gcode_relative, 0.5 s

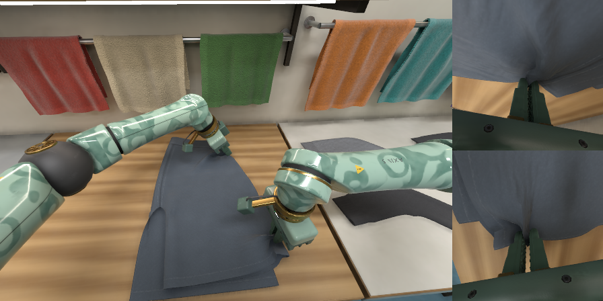R 417 -116 16, 0 1 -100, 96 29 0, 7. L 701 -4 18, 20 -43 -88, 92 39 1, 3. Base. Head 0 42. Camera 244 0 433, 74 0 -67, 0 -100 0

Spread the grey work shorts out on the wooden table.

T1 G91 G1 X-1.6 Y19.5 Z55.1 A6.3 B1.9 C0.2 S4.4
T2 G91 G1 X-2.3 Y18.0 Z36.5 A-2.4 B-0.3 C-0.1 S0.8
